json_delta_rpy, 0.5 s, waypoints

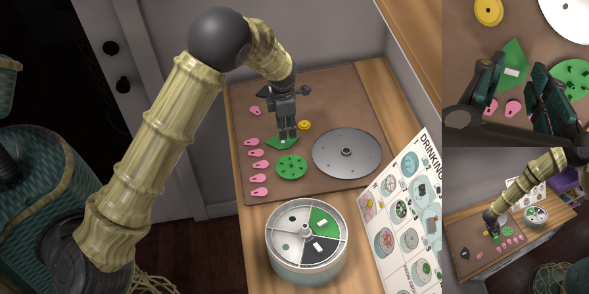R 754 -69 73, 0 0 -100, -57 -82 0, 39. Base. Camera 90 -832 1142, 33 59 -74, 76 -63 -16

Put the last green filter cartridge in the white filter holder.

{"arm": {"position": {"x": 0.5, "y": 1.7, "z": -39.7}, "rotation": {"roll": 0.5, "pitch": 0.1, "yaw": 0.0}}}
